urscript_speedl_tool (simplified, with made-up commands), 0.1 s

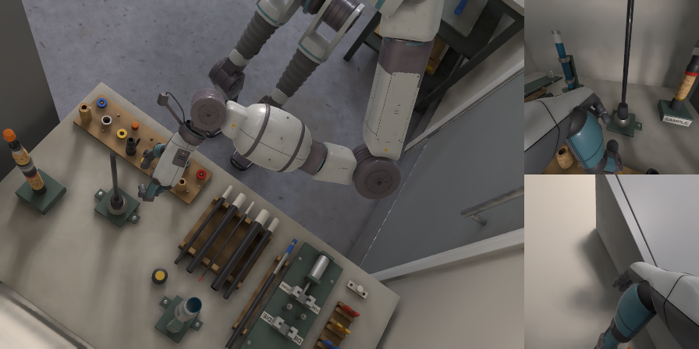R -150 474 576, 21 43 -88, -91 -25 -34, 119, tips 21 -14 152, 30 130 154, 6 130 155. L -8 1157 393, -51 86 -2, 2 3 100, 22, tips 24 -28 134, 25 -87 135, 8 -55 92. Camera 1957, 23 91 34, 97 -25 0

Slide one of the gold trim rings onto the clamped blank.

right: speedl(in_tool([0.001, -0.001, 0.001, 0.00, 0.00, 0.00]), a=5)
right: rq_move(0)
right: set_thumb([0.000, 0.000, 0.000])
right: set_index([0.000, 0.000, 0.000])
right: set_middle([0.000, 0.000, 0.000])
left: speedl(in_tool([-0.045, 0.188, 0.004, 0.29, 0.11, -0.50]), a=5)
left: rq_move(208)
left: set_thumb([0.000, 0.000, 0.000])
left: set_index([0.000, 0.000, 0.000])
left: set_middle([0.000, 0.000, 0.000])
